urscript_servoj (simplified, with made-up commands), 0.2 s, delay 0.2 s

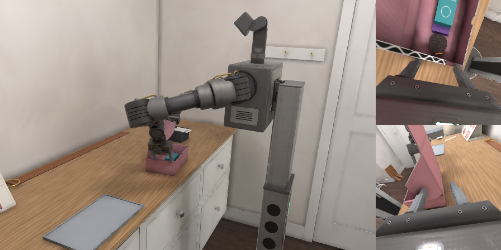R joints 70 34 -94 61 -36 57 34, 585 -150 164, -14 93 -35, 99 15 0, 57. L joints 74 37 -101 110 -48 -13 73, 453 125 91, 6 -43 -90, -99 -16 1, 79. Torso joints 875. Base. Camera -240 1421 708, 38 -88 -28, -91 -41 4
right: servoj([1.2134, 0.5907, -1.6451, 1.0629, -0.6258, 0.9996, 0.5966])
right: rq_move(123)
left: servoj([1.2839, 0.6470, -1.7707, 1.9241, -0.8413, -0.2336, 1.2787])
left: rq_move(71)
set_torso([0.875])
set_base([0.000, 0.000, 0.0000])

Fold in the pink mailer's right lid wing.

right: servoj([1.1576, 0.5758, -1.5532, 1.1996, -0.6122, 0.8403, 0.6571])
right: rq_move(136)
left: servoj([1.2736, 0.6394, -1.7763, 1.9139, -0.8357, -0.2463, 1.2734])
left: rq_move(70)
set_base([0.000, 0.000, 0.0001])
